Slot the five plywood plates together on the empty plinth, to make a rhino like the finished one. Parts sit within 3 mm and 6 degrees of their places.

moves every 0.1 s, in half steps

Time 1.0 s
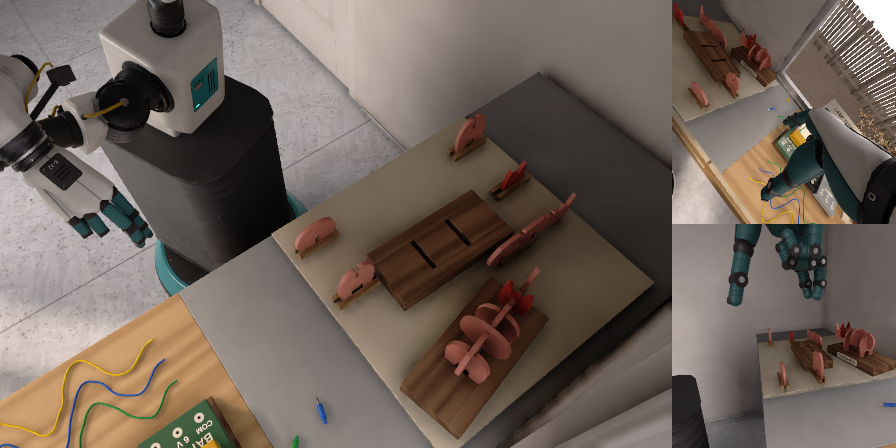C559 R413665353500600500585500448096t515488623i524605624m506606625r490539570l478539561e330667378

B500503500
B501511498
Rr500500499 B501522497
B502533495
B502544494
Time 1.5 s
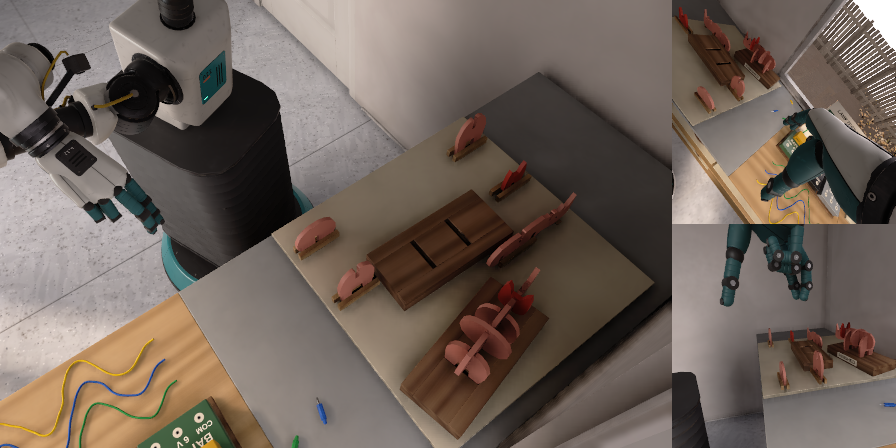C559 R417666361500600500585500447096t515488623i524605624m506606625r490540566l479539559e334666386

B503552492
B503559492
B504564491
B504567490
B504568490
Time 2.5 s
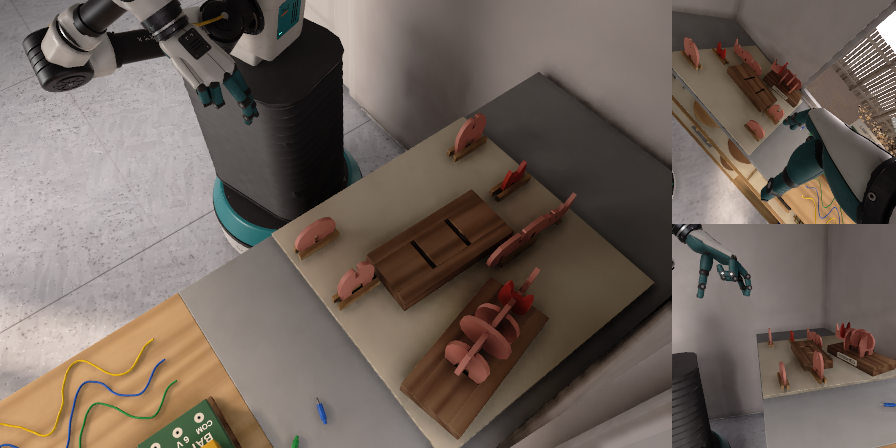C559 R449665414500600500581500441096t515488623i524605624m506606625r490540566l479539559e367668442

B502538494
B501529496
B501517498
hold
hold
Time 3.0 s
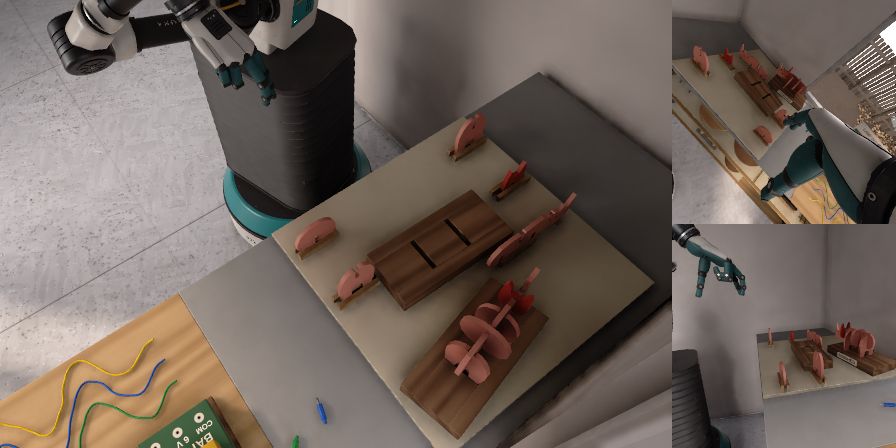C559 R454665422500600500580500440096t515488623i524605624m506606625r490540566l479539559e374668453

hold
hold
hold
hold
hold
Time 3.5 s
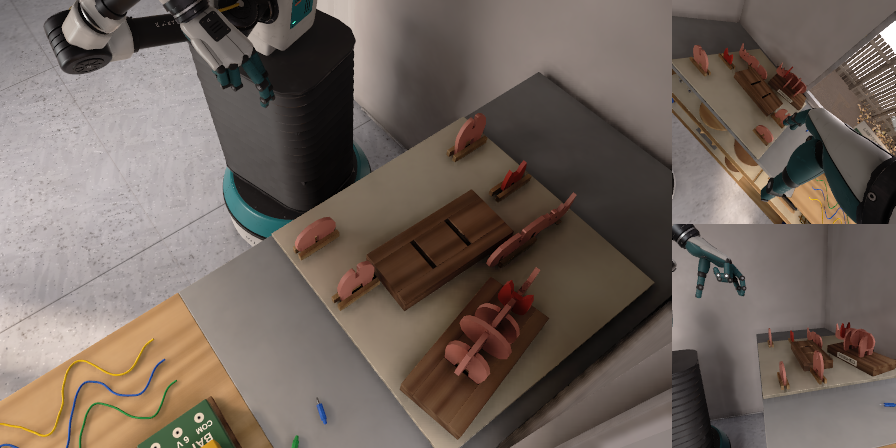C559 R454665422500600500580500440096t515488623i524605624m506606625r490540566l479539559e374667453

hold
hold
hold
hold
hold
R504494497500500498500
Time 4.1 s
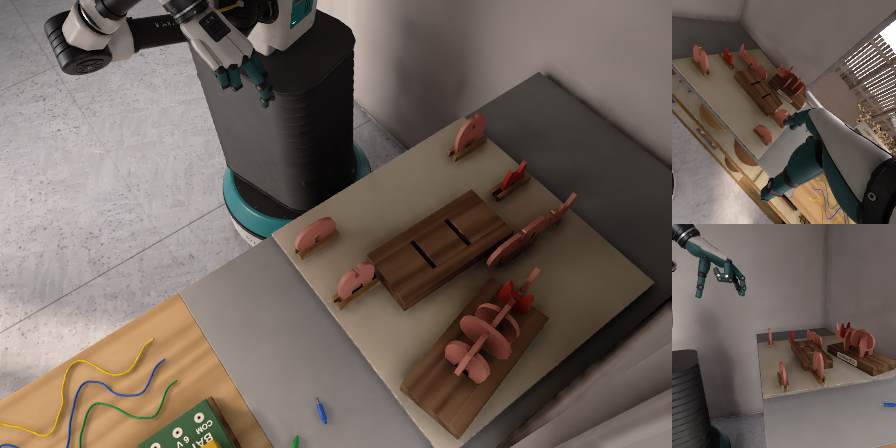C559 R454665421500600500580500440096t515488623i524605624m506606625r490540566l479539559e374667453

R510492486501498494500
R518488469504498489500
R525486452506498483500
R531488435507498479500
R537496420510498474500
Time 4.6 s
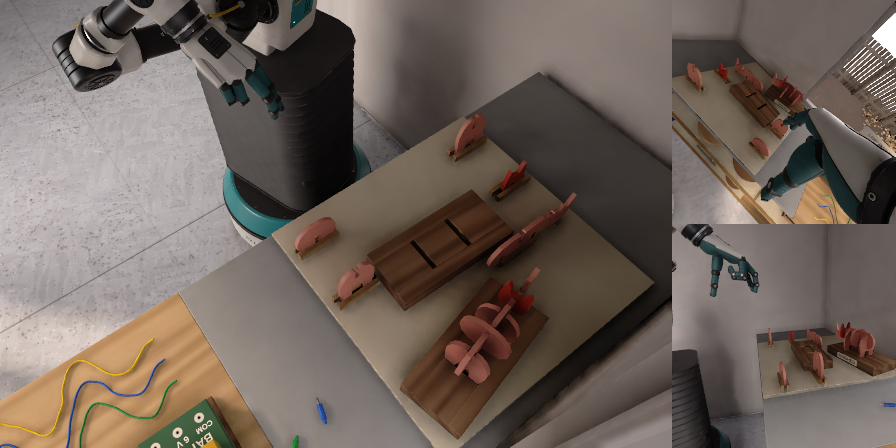C559 R459664410513599505581492442096t515488623i524605624m506606625r490540566l479539559e378672447

R540506403514502472500
R545520392516504469500e561572430
R546536386518506471500e565576436
R546554386519508475500
R545570390521510479500
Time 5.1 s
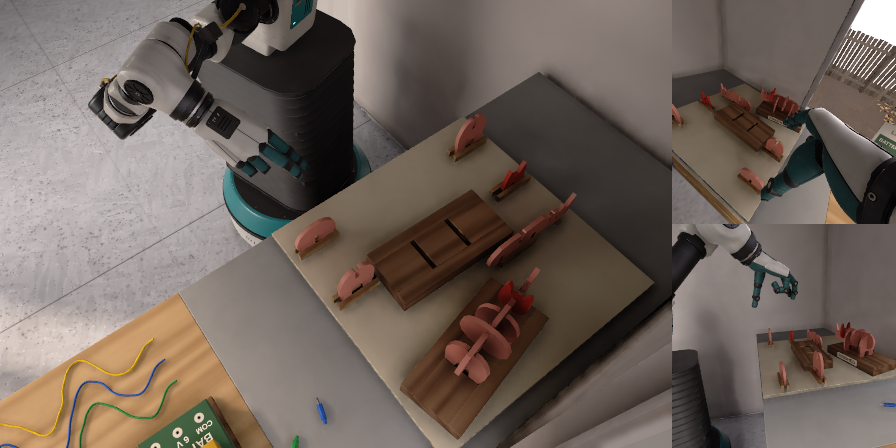C559 R471673384536591519575484436096t515488623i524605624m506606625r490540566l479539559e392687432

R544584399521510481500
R541594411520512485500
R536594426517512489500
R530588443515510494500
R524572460514508496500
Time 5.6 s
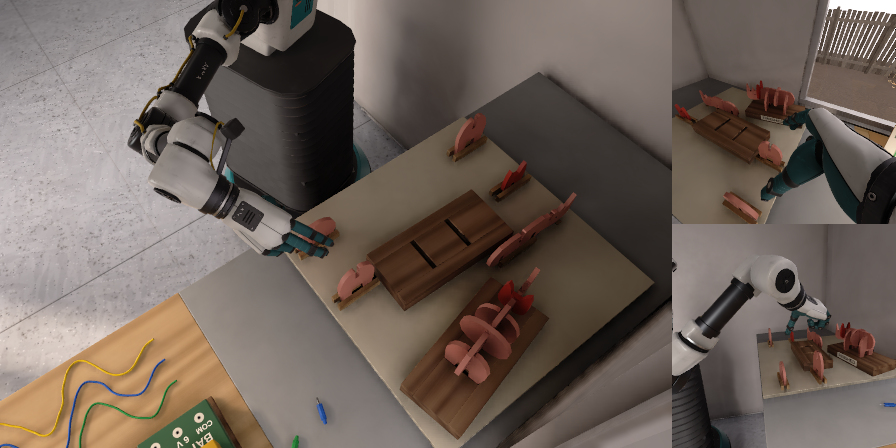C559 R480696364547583531568488428096t515488623i524605624m506606625r490540566l479539559e406703425

R517552475510506497500
R509526491
hold
R499496504
hold
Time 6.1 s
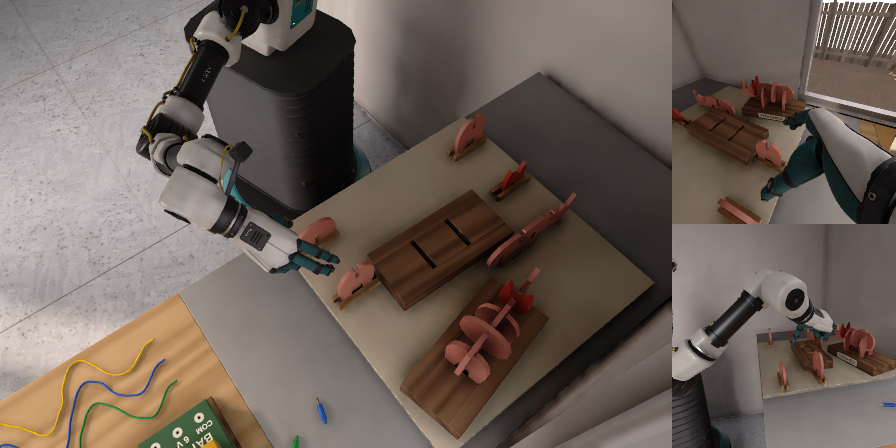C559 R482701362548581532567489426096t515488623i524605624m506606625r490540566l479539559e408707425

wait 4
R499492506
R499492508
hold
hold
hold
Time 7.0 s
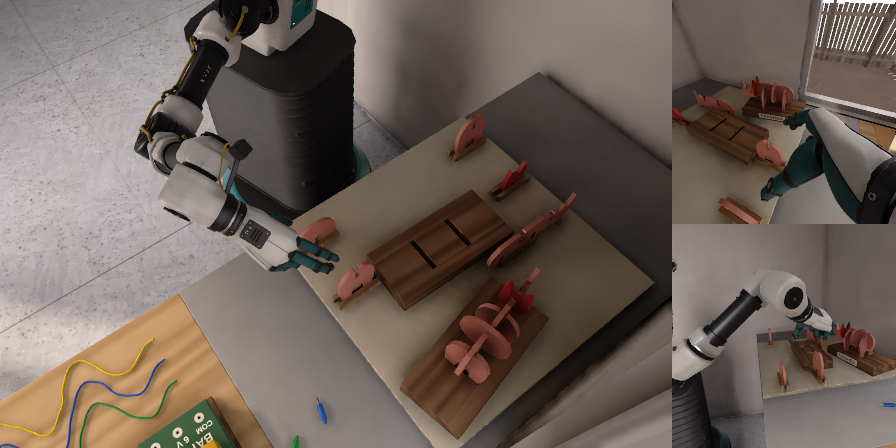C559 R482701362548581532567489426096t515488623i524605624m506606625r490540566l479539559e408706425

R508502497502502500500t500509501i500488501m500491500
R519508489504502501500t500512501i500485501m500488500
R526514486506504501500t500513501i500487500m500488500
R526514486506504501500t500512500i500489500m500488500
R523514489506506499500t500513500i500488500m500488500
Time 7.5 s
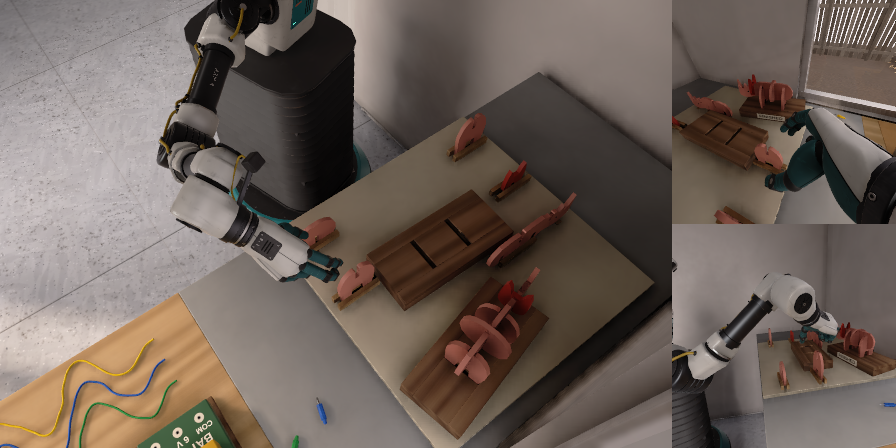C559 R487704359549580534565493424069t515504624i524587625m506590625r490540566l479539559e417711423

R521514489506504499500t500512500i500488500m500488500
R523516489506506499500t500512500i500488500m500488500
R523516491506504501500t500511500i500495500m500488500
R523520493506506501500t500509500i500495500m500495500
R521520493506504499500t500502500i500497500m500495500
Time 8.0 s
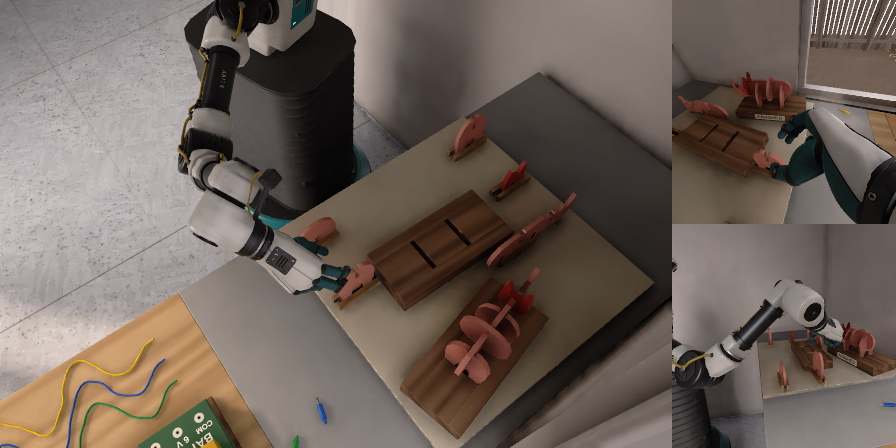C559 R493709356551578537561497421038t515521624i524573625m506574625r490540566l479539559e426713422

R519522495506506499500t500502500
R518522499506504499500t500505499i500497499m500495499r500500499
R515522504504504501500t500502500i500499500m500499500r500499500
R511522506t500506499i500497499m500497499r500500499
R507512507500502500500t500499500i500501500m500501500r500500501
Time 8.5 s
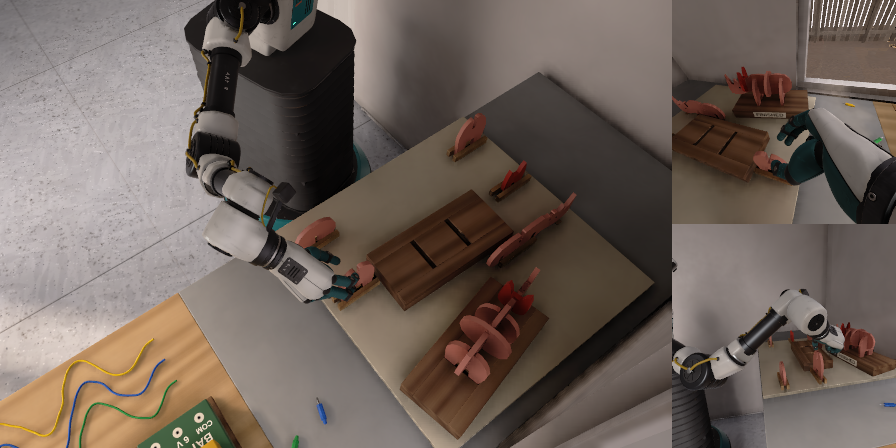C559 R497715355552577538559501419029t515525624i524569625m506570625r490540566l479539559e430716423

Rr500501500
Ri500502501
hold
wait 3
R505518509t500504501i500494500m500496501
R512540514
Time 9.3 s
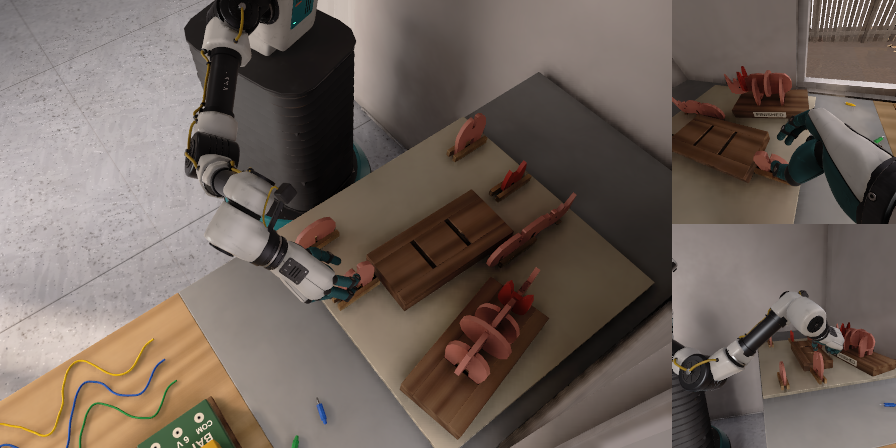C559 R497717356552577538559500419032t515524624i524570626m506571625r490541566l479539559e428718423

R519556519t500505500i500494500m500495500
R521556519t500506500i500494500m500494500
R519554519t500506500i500494500m500494500
R517548518i500494500m500495500
R510528511t500505500i500494500m500494500
